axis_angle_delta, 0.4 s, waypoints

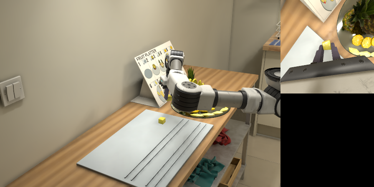R 751 -110 109, 23 -15 -96, -58 -82 -1, 24. Base. Camera 128 1129 718, 50 -78 -39, -85 -52 -4

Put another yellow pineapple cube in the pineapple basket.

position: -7.0 -9.1 4.7; rotation: -0.01 0.00 1.00 29.7; gripper: 2.2
base: 0.0 0.0 0.0
